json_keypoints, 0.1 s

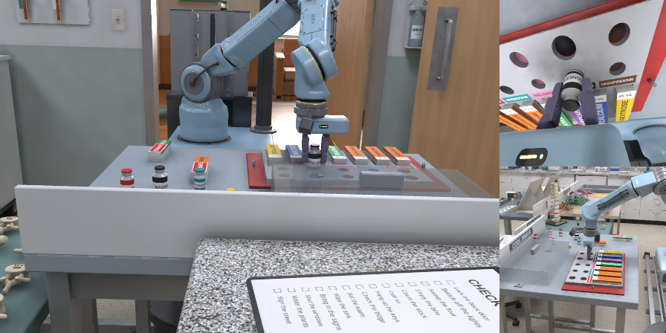R 516 266 909, 0 0 -100, 2 -100 0, 27. Base. Camera 1495 142 1189, -95 0 -30, -1 100 3
{"arm": {"points": [515.7, 265.7, 1029.1, 515.6, 289.6, 909.1, 516.7, 242.4, 909.0]}, "base": [0.0, 0.0, 0.000]}

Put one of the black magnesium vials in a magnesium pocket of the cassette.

{"arm": {"points": [515.7, 265.8, 1023.1, 515.6, 288.7, 903.1, 516.7, 243.3, 903.0]}, "base": [0.0, -0.2, 0.000]}
